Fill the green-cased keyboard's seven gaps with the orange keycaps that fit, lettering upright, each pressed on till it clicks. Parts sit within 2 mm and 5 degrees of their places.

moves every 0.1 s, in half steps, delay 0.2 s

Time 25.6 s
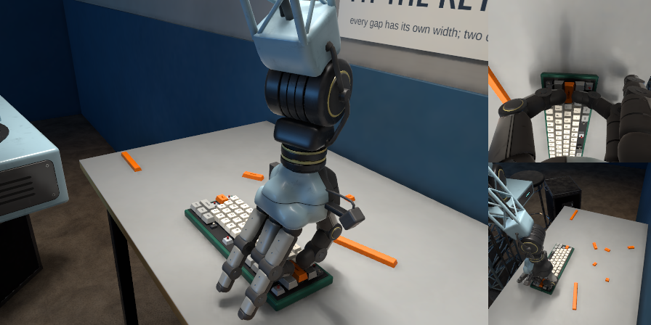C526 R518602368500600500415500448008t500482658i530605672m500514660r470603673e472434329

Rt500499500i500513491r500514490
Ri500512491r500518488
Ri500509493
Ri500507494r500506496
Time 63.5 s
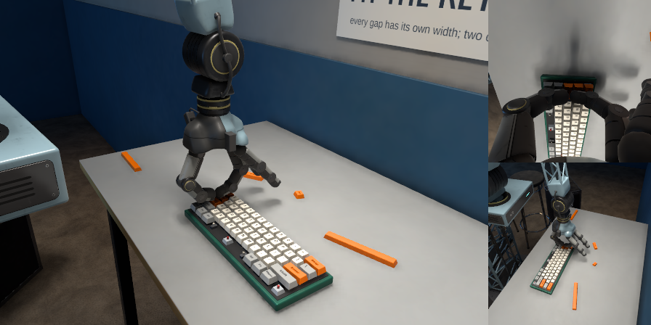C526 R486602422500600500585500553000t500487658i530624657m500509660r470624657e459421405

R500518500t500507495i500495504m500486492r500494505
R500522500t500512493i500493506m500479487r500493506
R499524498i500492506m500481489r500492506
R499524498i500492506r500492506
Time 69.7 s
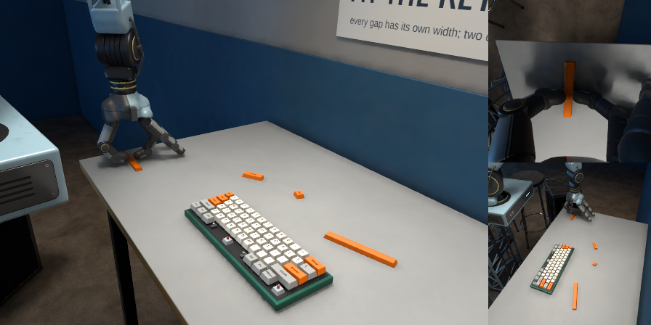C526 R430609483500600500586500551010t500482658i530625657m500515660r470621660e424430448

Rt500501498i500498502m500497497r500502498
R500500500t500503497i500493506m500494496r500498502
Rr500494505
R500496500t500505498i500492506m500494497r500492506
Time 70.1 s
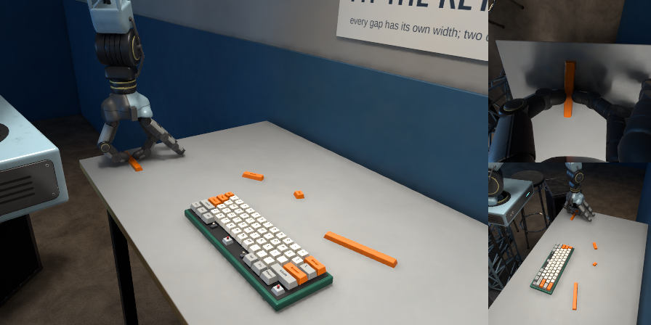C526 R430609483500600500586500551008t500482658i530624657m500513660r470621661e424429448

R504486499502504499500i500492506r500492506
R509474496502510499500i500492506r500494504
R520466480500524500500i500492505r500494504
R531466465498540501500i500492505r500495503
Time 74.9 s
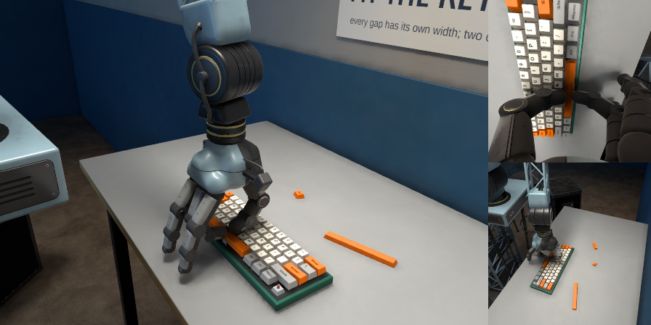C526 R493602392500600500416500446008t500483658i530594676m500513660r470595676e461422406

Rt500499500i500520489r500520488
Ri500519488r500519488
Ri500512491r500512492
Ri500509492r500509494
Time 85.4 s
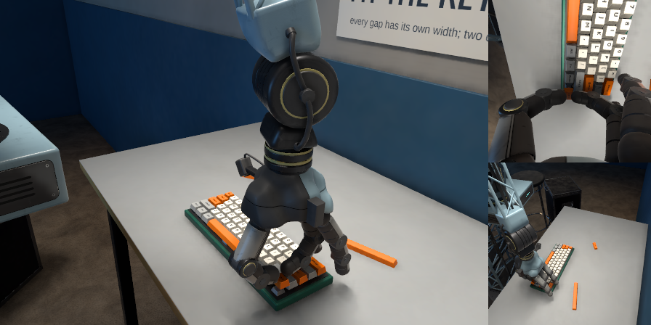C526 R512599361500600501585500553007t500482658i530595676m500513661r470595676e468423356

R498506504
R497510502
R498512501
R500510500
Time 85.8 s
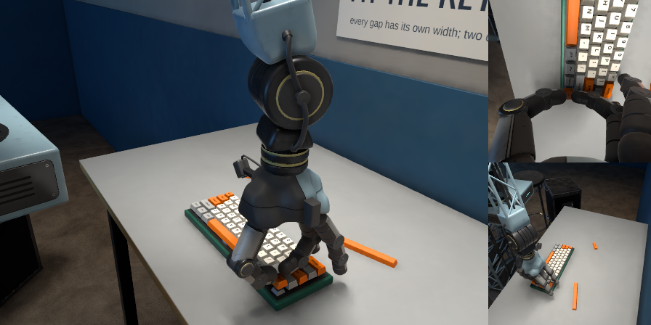C526 R511601363500600500585500553007t500482658i530595676m500513661r470595676e469423357

R500508500
Rt500503499i500499500
R496504498m500494497
hold
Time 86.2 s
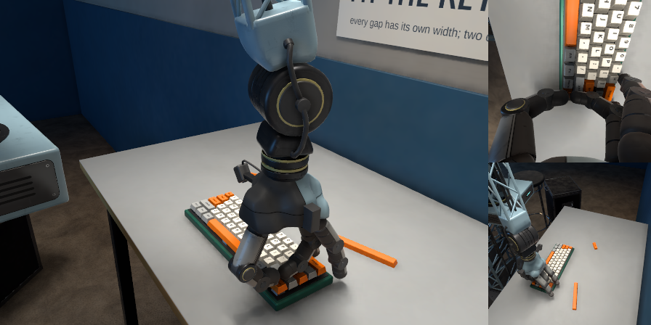C526 R512602363501600500585499553001t500487656i530595676m500511659r470595676e471425358

hold
hold
R500500500
hold
Rt500501500m500494498
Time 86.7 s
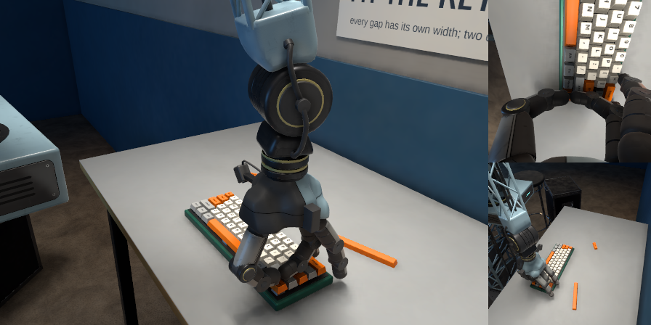C526 R512602363501600500585500553000t500487656i530594676m500511659r470595676e471425358

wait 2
R496500498t500501500i500502499r500501499
R496498498t500499501i500511495m500499499r500510495
Rt500495501i500520489m500504500r500519489
R499498498t500493502i500518489m500507501r500522487
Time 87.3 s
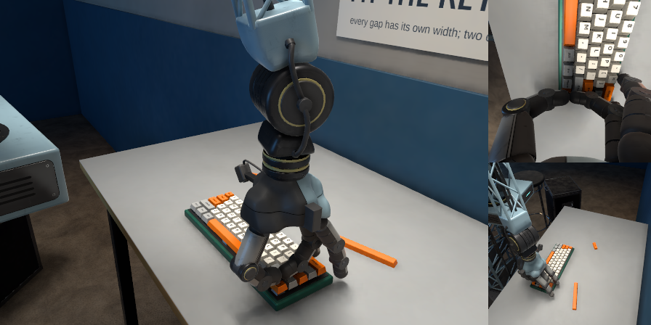C526 R512602363500600500585500553000t500488656i530594676m500509659r470595676e471425358

Ri500516489m500507501r500518488
R500498500i500514489r500513489
Rm500502500r500507494
hold
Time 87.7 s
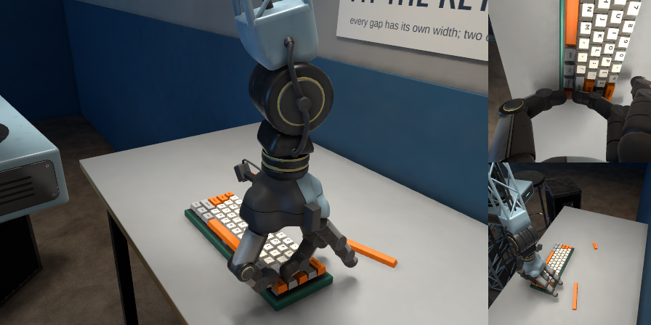C526 R512602363500600500585500553010t500482658i530614665m500515660r470618663e471424358

Rr500505496
Rr500502498
Rt500503500m500498500
R500498497t500505500m500495500
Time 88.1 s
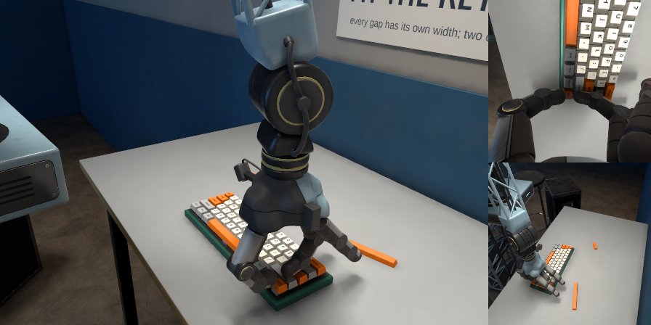C526 R512602363500600500585500553013t500481658i530624657m500517660r470624658e471424358

R502498493t500505500
R501500494t500505500m500495500
R500502497t500504500m500495500
R500506500t500504500m500495500
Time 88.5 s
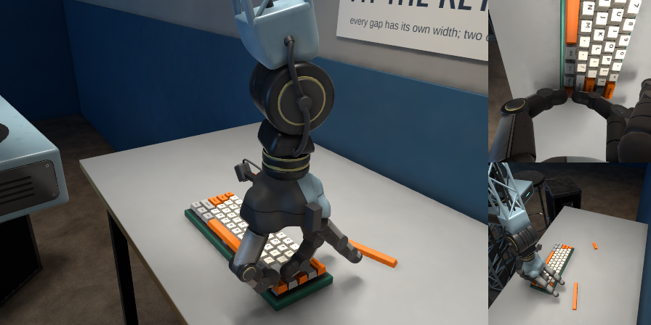C526 R512602362500600500585500553005t500485658i530624657m500513660r470622659e470424357

R500508500t500504500m500496500
R500512500t500501499m500498499
R500516500t500505497i500496504m500490495r500499500
R500520500t500509494i500493506m500483490r500496503
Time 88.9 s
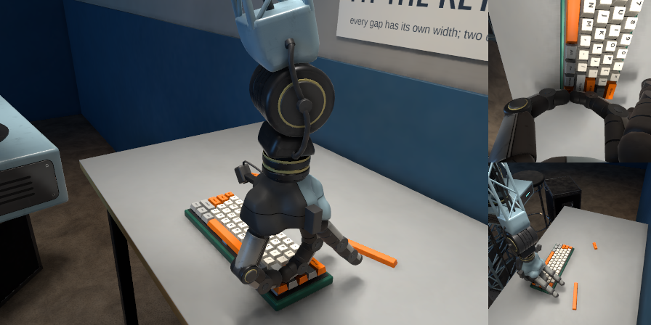C526 R512602362500600500585500553000t500489658i530624657m500509660r470622659e471425357

R500522500t500512493i500493506m500480488r500493505
R501526502i500492506r500494505
R501528502i500492506m500482491r500496503
Rt500511496i500492506m500483492r500498501
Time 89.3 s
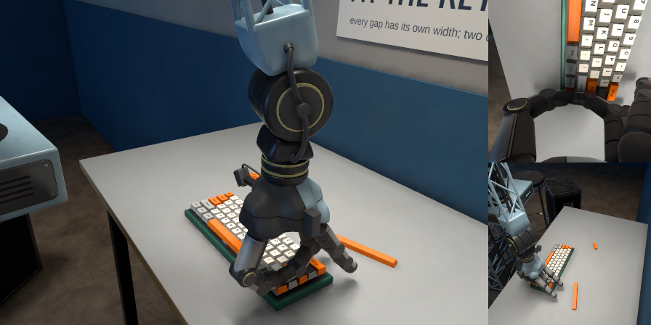C526 R512603361501600500585499553000t500489654i530618663m500506656r470612667e472425357

Ri500492505r500498501
Rt500498504i500513490m500502505r500515488
Rt500500504m500500505
R501522502t500494504m500508505r500511492
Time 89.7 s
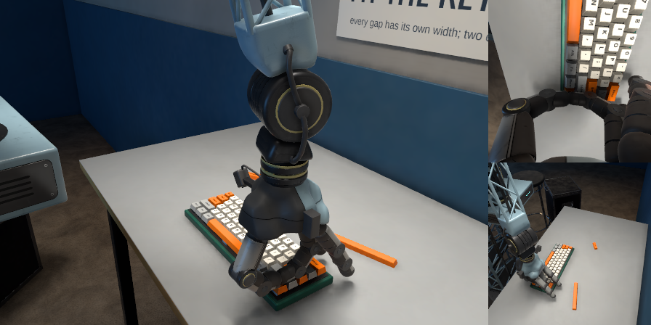C526 R512604361501600500585499553000t500489653i530609669m500506655r470609669e473426357

R501508502t500491504m500512505r500505496
R501486502t500488504m500515505
R500454500t500486504m500518505
R500422500t500485504m500517503
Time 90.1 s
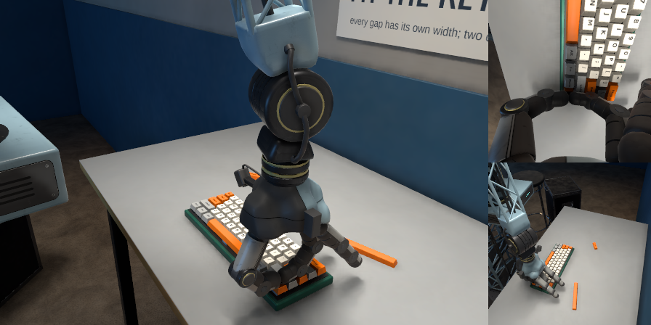C526 R512603362501600500585499553002t500485655i530624657m500510656r470623658e472426357

R500404500t500487502m500513501
R500402500t500488500m500510500
R500408500
R500416500
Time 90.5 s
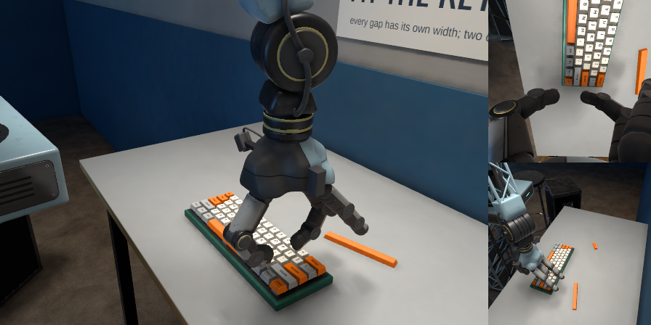C526 R512587362501600500585499553038t500469659i530624657m500530661r470624657e459417357

R500436500t500498501
R500454500t500499501
R500472500
R500484500
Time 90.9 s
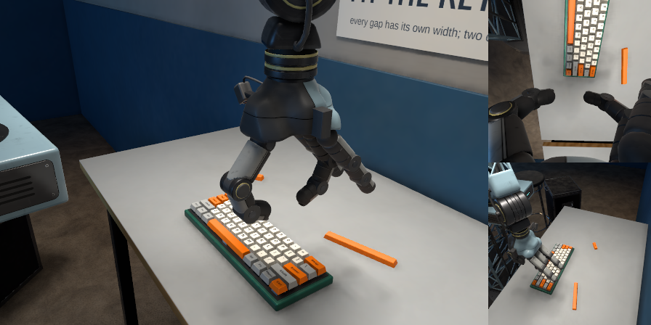C526 R512571362501600500585499553048t500463658i530625657m500534660r470624657e443409359

hold
hold
hold
hold
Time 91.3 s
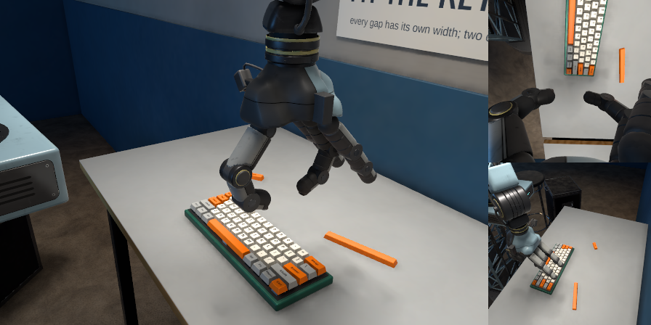C526 R512567362500600500585500553048t500463658i530625657m500534660r470624657e439408360

hold
hold
hold
hold
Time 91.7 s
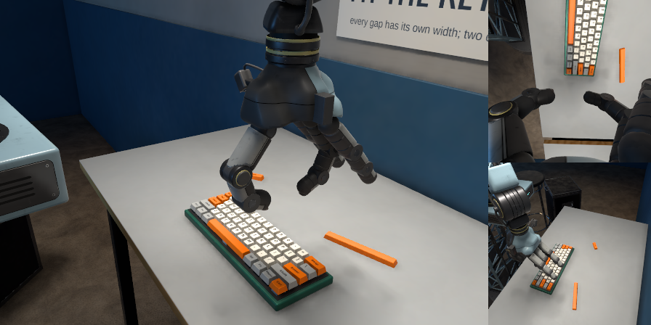C526 R512568362500600500585500553048t500463658i530625657m500534660r470624657e439408360

hold
hold
hold
hold
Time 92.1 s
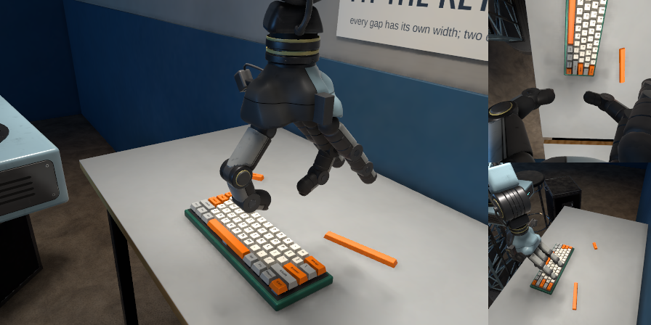C526 R512568362500600500585500553048t500463658i530625657m500534660r470624657e439408360

done
